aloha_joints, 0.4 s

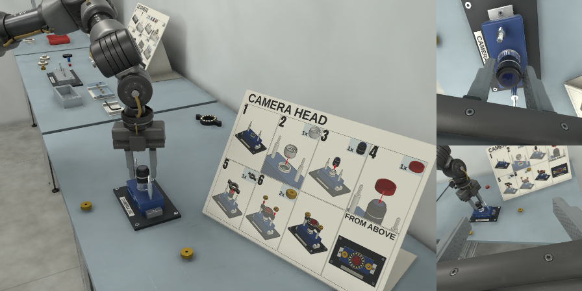R joints 54 75 -14 117 -56 20 -83, 513 -339 1173, 59 75 -30, 77 -64 -6, 110. L joints 108 8 -116 78 -71 22 82, 590 107 908, 0 0 -100, 98 21 0, 38. Torso joints 655. Camera 889 -715 1414, -13 88 -45, 99 15 0
[1.892, 0.136, -2.021, 1.369, -1.236, 0.390, 1.435, 0.34, 0.947, 1.303, -0.249, 2.050, -0.984, 0.353, -1.441, 1.00, 0.655]

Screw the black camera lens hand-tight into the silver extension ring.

[1.890, 0.132, -2.020, 1.363, -1.240, 0.391, 2.354, 0.34, 0.947, 1.304, -0.249, 2.050, -0.984, 0.353, -1.441, 1.00, 0.655]
